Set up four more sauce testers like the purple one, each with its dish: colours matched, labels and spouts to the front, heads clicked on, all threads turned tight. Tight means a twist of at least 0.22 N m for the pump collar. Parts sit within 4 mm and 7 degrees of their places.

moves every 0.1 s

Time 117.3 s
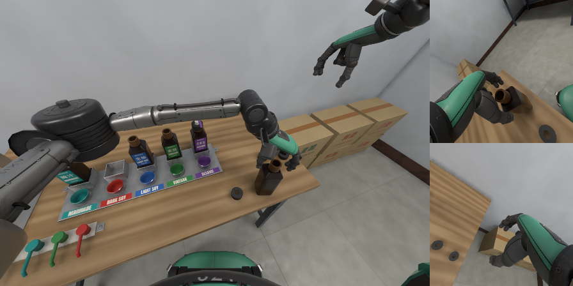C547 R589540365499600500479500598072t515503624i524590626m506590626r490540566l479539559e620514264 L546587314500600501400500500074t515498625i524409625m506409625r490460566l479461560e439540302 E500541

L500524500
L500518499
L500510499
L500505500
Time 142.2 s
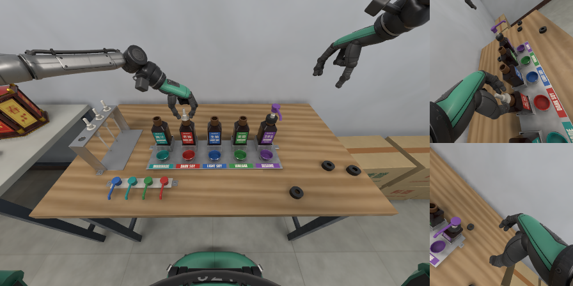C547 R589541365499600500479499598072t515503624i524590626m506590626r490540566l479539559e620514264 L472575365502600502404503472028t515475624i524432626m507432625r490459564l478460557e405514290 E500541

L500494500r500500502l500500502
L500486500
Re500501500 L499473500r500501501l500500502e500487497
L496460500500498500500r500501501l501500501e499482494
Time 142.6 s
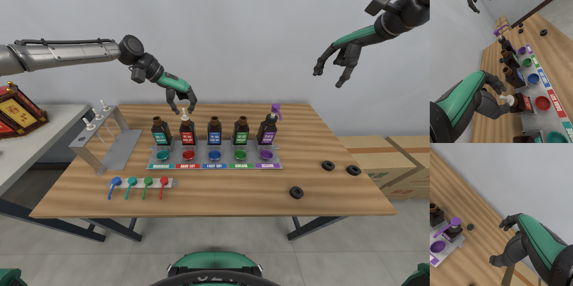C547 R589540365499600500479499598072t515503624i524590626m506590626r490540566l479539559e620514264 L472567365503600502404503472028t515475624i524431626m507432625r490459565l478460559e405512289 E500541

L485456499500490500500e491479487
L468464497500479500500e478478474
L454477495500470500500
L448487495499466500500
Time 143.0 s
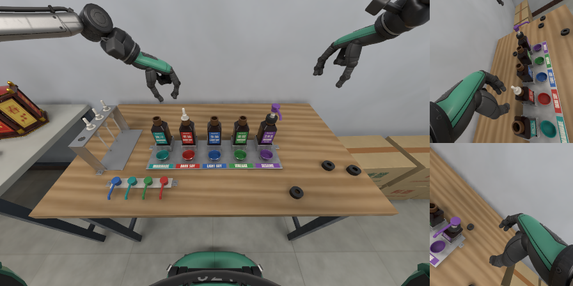C547 R589540365499600500479499598072t515503624i524590626m506590626r490540566l479539559e620514264 L458554363502600503418503443028t515475624i524431626m507432625r490460566l479460559e398504280 E500541

L448496495499465500500e470503467
L448501496499465500500e472510469
L448503496500464501500e475514471
L448505496500464501500e479515474
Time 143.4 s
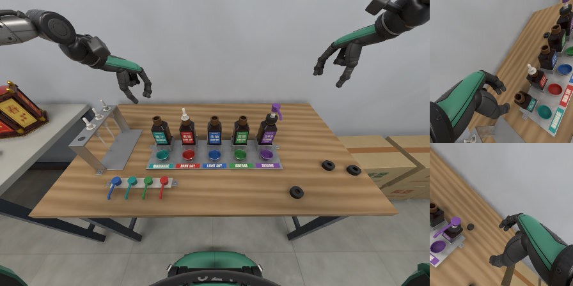C547 R589540365499600500479499598072t515503624i524590626m506590626r490540566l479539559e620514264 L437555361501600503455503411028t515475624i524431626m507432625r490460566l479460559e386506266 E500541

L448506496499464501500e483514477
L447507496499465500500e487512481
L447509496499465500500e489514484
L447510496499464501500e492512488
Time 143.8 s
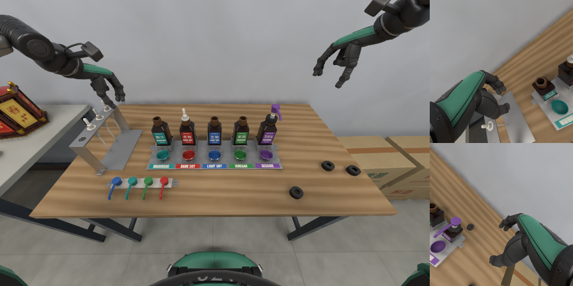C547 R589541366499600500479499598072t515503624i524590626m506590626r490540566l479539559e620514264 L415558360502600502503502400028t515475624i524431626m507432625r490460566l479460559e380512258 E500541

L447510496499464501500
L447510496499464501500
L448511495499465500500
L450513495499466500500
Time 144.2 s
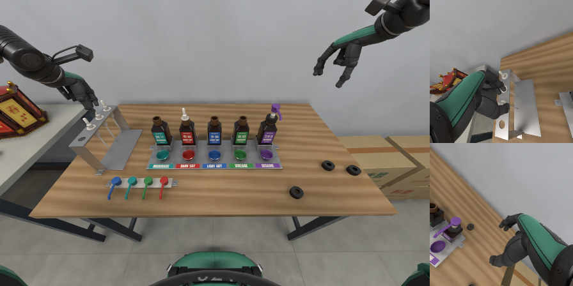C547 R589540365499600500479499598072t515503624i524590626m506590626r490540566l479539559e620514264 L394562358501600502550501414028t515475624i524431626m507432625r490460566l479460559e378515255 E500541

L457513496499471501500
L470512498499480501500
L483510499499488501500
L492505499
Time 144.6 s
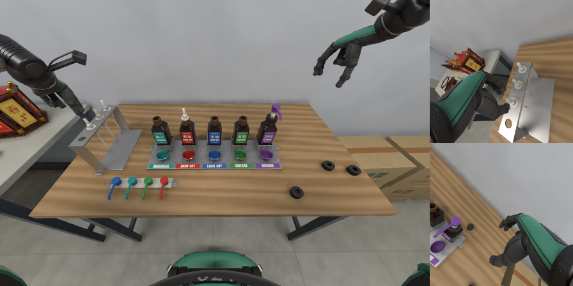C547 R589540365499600500479499598072t515503624i524590626m506590626r490540566l479539559e620514264 L383567357501600501571500430028t515475624i524431626m507432625r490460566l479460559e378517256 E500541

L498502499500498500500
hold
L500500500
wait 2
L501506499t500498500i500501500m499501500
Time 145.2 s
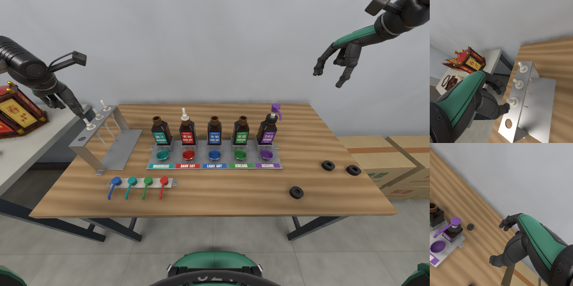C547 R589540365499600500479499598072t515503624i524590626m506590626r490540566l479539559e620514264 L382567357501600501572500430028t515475624i524431626m507432625r490460566l479460559e378517256 E500541

L502513498500500501500
L502521498m500501500
L502525498500501501500
L501524499
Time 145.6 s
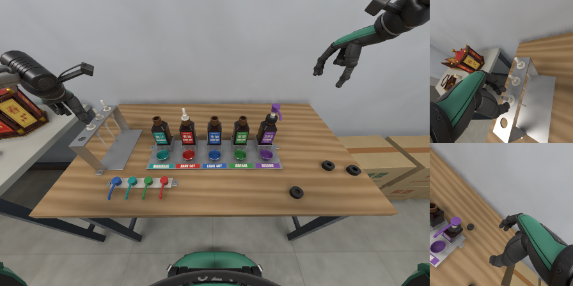C547 R589540365499600500479499598072t515503624i524590626m506590626r490540566l479539559e620514264 L383575356500600501571501430026t515473624i524432626m506433625r490460566l479460559e378519256 E500541

L501518499
L500510500
hold
hold
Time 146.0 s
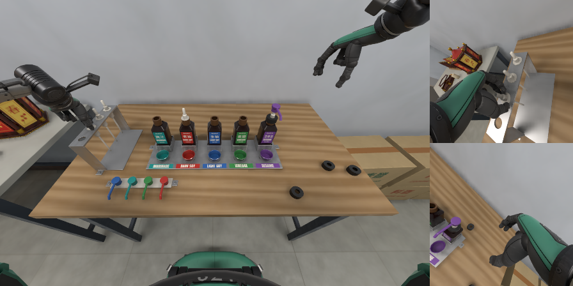C547 R589540365499600500479499598072t515503624i524590626m506590626r490540566l479539559e620514264 L383580356499600501571501430026t515473624i524432626m507433625r490460566l479460559e378520256 E500541

hold
Lt500495500i500506500m500505500
hold
Li500506500m500505500
Lt499496500i500506500m500505500
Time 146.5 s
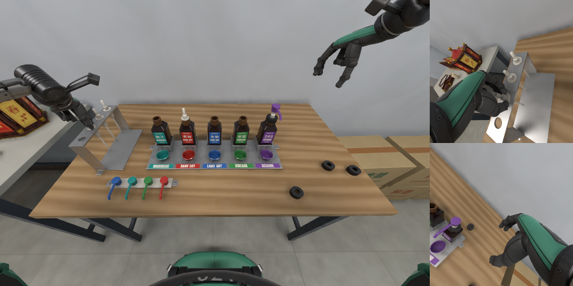C547 R589540365499600500479499598072t515503624i524590626m506590626r490540566l479539559e620514264 L383580356499600501571501430016t516469624i524438626m507438625r490460566l479460559e378520256 E500541

Lt499496500i500506500m500505500
Lt500496500i500506500m500505500
Lt500499500m500501500
Lt501494498i499503498m500502498r500500499
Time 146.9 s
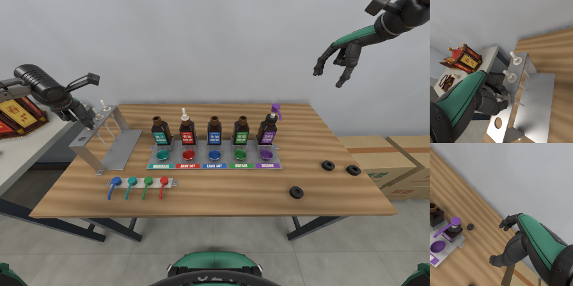C547 R589540365499600500479499598072t515503624i524590626m506590626r490540566l479539559e620514264 L383580356499600501571501430010t515468625i524443626m507441626r490460566l479460559e378520256 E500541

Lt501491497i499503498m499503498r500500497l500500497
Lt501493498
Lt501495498i499503499m500502499r500500497
Lt500496499r500500497l500500498
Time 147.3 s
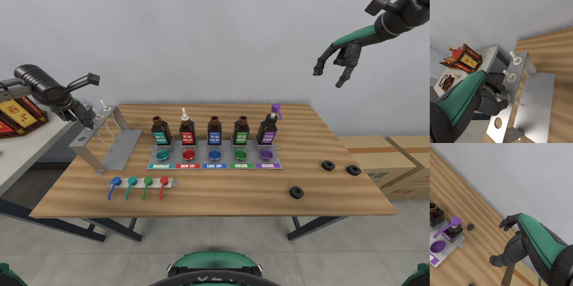C547 R589540365499600500479499598072t515503624i524590626m506590626r490540566l479539559e620514264 L383580356499600501571501430009t515466624i524443626m506441625r491460563l479460556e378520256 E500541

L500496500
L500490500t500495499r499499498l500499498
L500479500
L500468500
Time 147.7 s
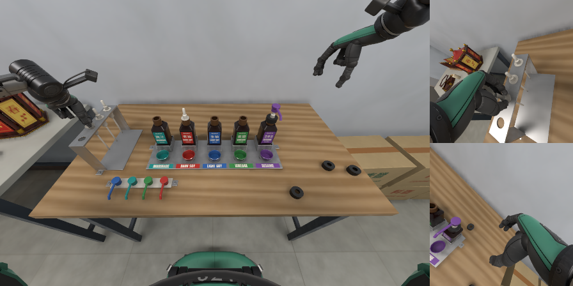C547 R589540365499600500479499598072t515503624i524590626m506590626r490540566l479539559e620514264 L383576356500600501571501430009t515466624i524443626m506441625r490459560l478459554e378519256 E500541

L500458500r500499499
L500451500
L500447500t501494498
L500445500
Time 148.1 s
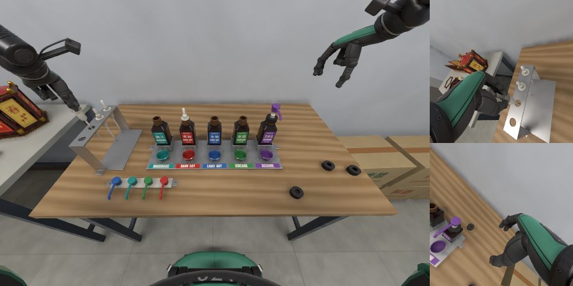C547 R589540365499600500479499598072t515503624i524590626m506590626r490540566l479539559e620514264 L383557356500600502571501430009t515466624i524443626m506441625r490458559l478459554e378516256 E500541

L505447501499503500500m500503499r500500499
L514451502499508500500l500500499
L527462503500516500500e505486504
L540474505500524500500e504489502
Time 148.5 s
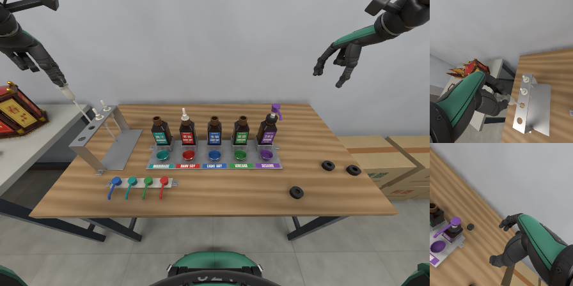C547 R589540365499600500479499598072t515503624i524590626m506590626r490540566l479539559e620514264 L389538357500600501563501422009t515466624i524443626m507441625r490459559l478459553e380511257 E500541

L549485506500530500500e504492504
L553492507500532500500t500493499i499504499r500499499
L554495506500533500500
L555498506500533500500t500493498l501500499
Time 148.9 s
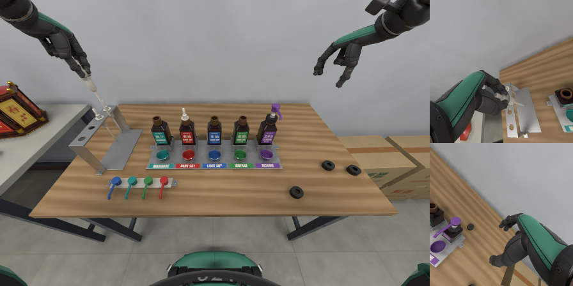C547 R589540365499600500479499598072t515503624i524590626m506590626r490540566l479539559e620514264 L409533359499600501524501403009t515466624i524443626m507441625r490458558l478459553e382508260 E500541

L554500506500533500500
L554501507500533499500e510495516
L552502507500532499500e512495518
L550503506500531499500e514495520
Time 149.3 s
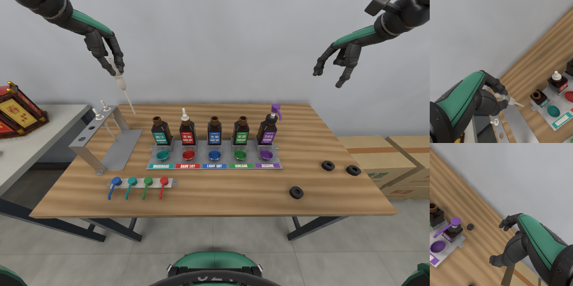C547 R589540365499600500479499598072t515503624i524590626m506590626r490540566l479539559e620514264 L431533362499600502478501403009t515466624i524443626m507441625r490458558l479459552e386506267 E500541

L542506505500526500500
L529508503500518500500
L516508501500510499500
L507504500
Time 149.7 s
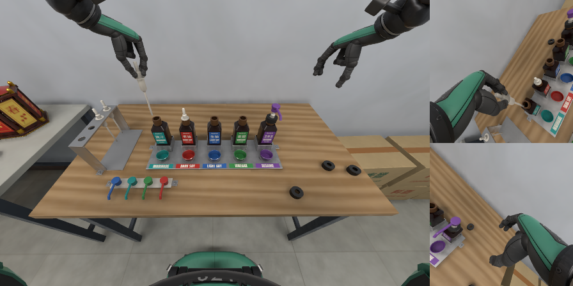C547 R589540365499600500479499598072t515503624i524590626m506590626r490540566l479539559e620514264 L444536364499600501452501413009t515466624i524443626m507441625r490458558l479459552e390506272 E500541

hold
hold
hold
L499501500501500498500
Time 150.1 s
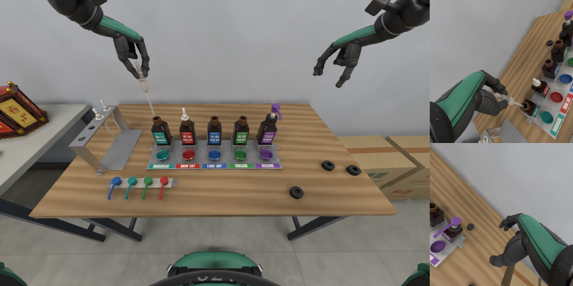C547 R589540365499600500479499598072t515503624i524590626m506590626r490540566l479539559e620514264 L445536364500600502451502413009t515466624i524443626m507441625r490458558l479459552e390506272 E500541

L498502499502500496500
L498510499
L500520499
L500533500
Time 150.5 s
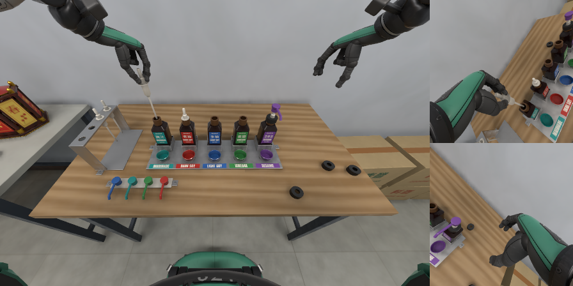C547 R589540365499600500479499598072t515503624i524590626m506590626r490540566l479539559e620514264 L445542364503600504451505413009t515466624i524443626m507441625r490458558l479459552e388509271 E500541

L500542500
L500546499e495513498
L500544499500500499500e496511498
L500537499e497510499
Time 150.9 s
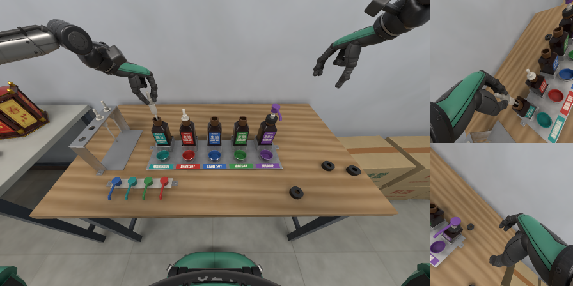C547 R589541366499600500479499598072t515503624i524590626m506590626r490540566l479539559e620514264 L445560364504600503451505413009t515466624i524443626m507441625r490458558l479459552e386515270 E500541

L500531499e498509500
L500525500e499507501
L500523500e500506501
L500521499e499506500
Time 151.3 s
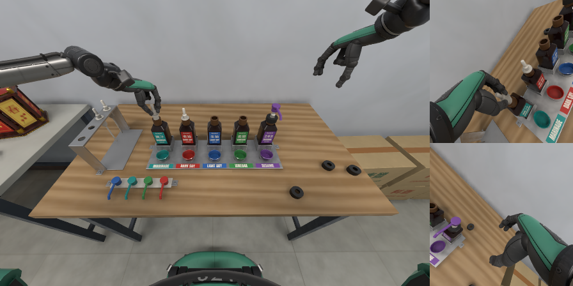C547 R589540365499600500479499598072t515503624i524590626m506590626r490540566l479539559e620514264 L445571364504600503451505413009t514466624i524443626m507441625r490458558l479459552e386518271 E500541

L500517499e500504501
L500512499
L500505500
hold
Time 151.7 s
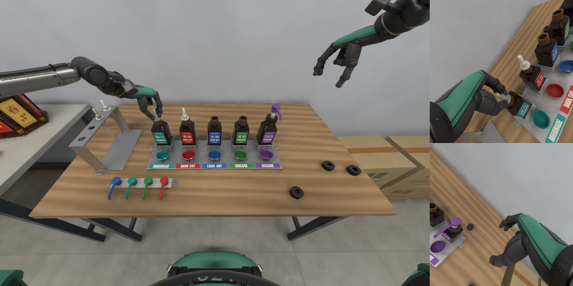C547 R589540365499600500479499598072t515503624i524590626m506590626r490540566l479539559e620514264 L445575364504600504451505413008t514466624i524443626m507441625r490458558l479459552e386519271 E500541

hold
hold
Lt501497499i500502499m500502499
Lt500499500i500501500m500501500
Lt500501500i500499500m500499500
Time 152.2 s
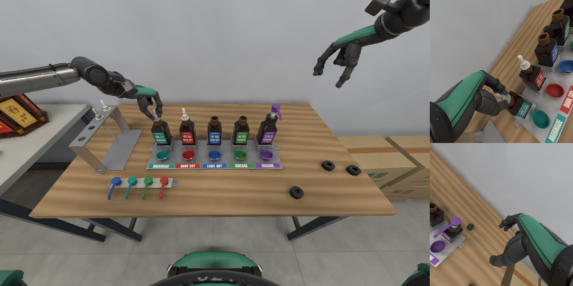C547 R589540365499600500479499598072t515503624i524590626m506590626r490540566l479539559e620514264 L445575364504600503451505413009t514467624i524443626m507441625r490458558l479459552e386519271 E500541

Lt500501500i500498500m500498500
Lt500502500i500497500m500497500
Lt500503500i500497500m500497500
Lt500508500i500490500m500492500r500501502l500501502
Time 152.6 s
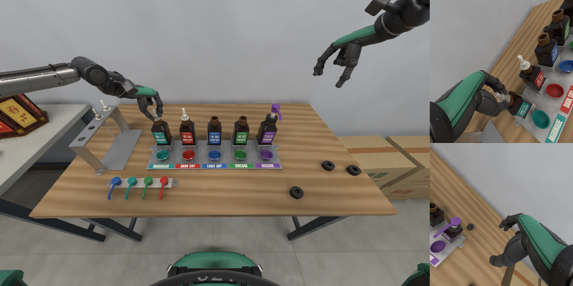C547 R589540365499600500479499598072t515503624i524590626m506590626r490540566l479539559e620514264 L445575364504600503451505413015t514469624i524440626m507438625r490458558l479459552e386519271 E500541

Lt501506500r500502504l500501503
Lm500496500r500503504
Li500498500r500502503
Lr500500502l500500502
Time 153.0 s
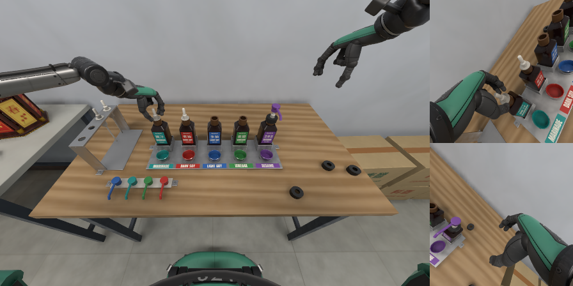C547 R589540365499600500479499598072t515503624i524590626m506590626r490540566l479539559e620514264 L445575364504600503451505413028t515475624i524431626m507432625r490461563l478460556e386519271 E500541

Lr500500502
L500495500r500500502
L500486500r500500502l500500502
L497474500500499500500
L493462501500496500500r500499501
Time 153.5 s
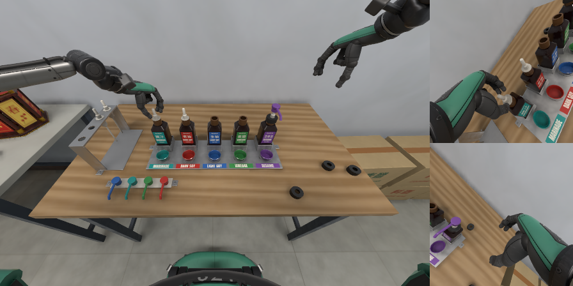C547 R589540365499600500479499598072t515503624i524590626m506590626r490540566l479539559e620514264 L444570364504600503452505413028t515475624i524431626m507432625r490460565l478460558e385518270 E500541

L480462503500488500500r500499501l501500501
L463475505499477501500
L449489506499469501500e493494486
L444498507499466501500l500501501
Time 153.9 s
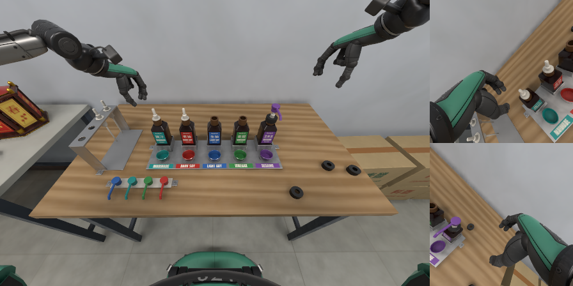C547 R589540365499600500479499598072t515503624i524590626m506590626r490540566l479539559e620514264 L431559366503600503478504403028t515475624i524431626m507432625r490460566l479460559e383515266 E500541

L443502508499466500500
L444506508499466500500
L444508508499466501500
L444509507499465501500e502498502
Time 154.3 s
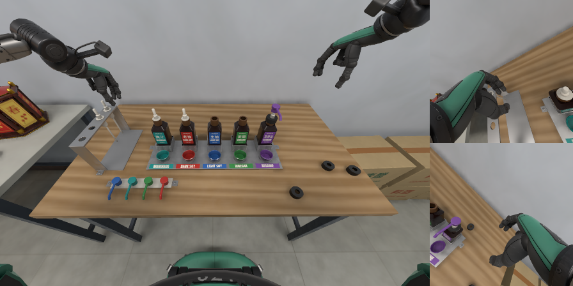C547 R589541366499600500479499598072t515503624i524590626m506590626r490540566l479539559e620514264 L411560368502600503519502402028t515475624i524431626m507432625r490460566l479461560e382516264 E500541

L445510507499466501500e504498506
L447511507499468501500e506498509
L457513506499474501500
L470513504500482501500
